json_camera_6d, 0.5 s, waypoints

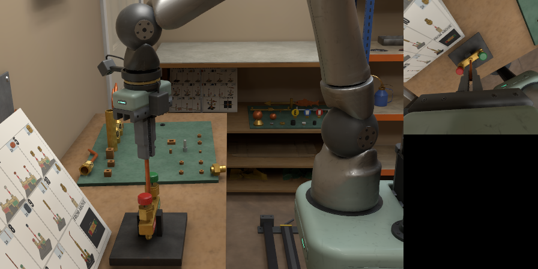R -101 30 960, 2 94 34, 53 -30 79, 7. Base. Camera 549, -2 -94 -35
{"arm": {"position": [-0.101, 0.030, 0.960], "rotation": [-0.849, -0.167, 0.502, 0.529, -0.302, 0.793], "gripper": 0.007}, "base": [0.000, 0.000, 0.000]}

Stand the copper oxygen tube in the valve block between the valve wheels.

{"arm": {"position": [-0.101, 0.032, 0.960], "rotation": [-0.849, -0.167, 0.502, 0.529, -0.303, 0.793], "gripper": 0.022}, "base": [0.000, 0.000, 0.000]}
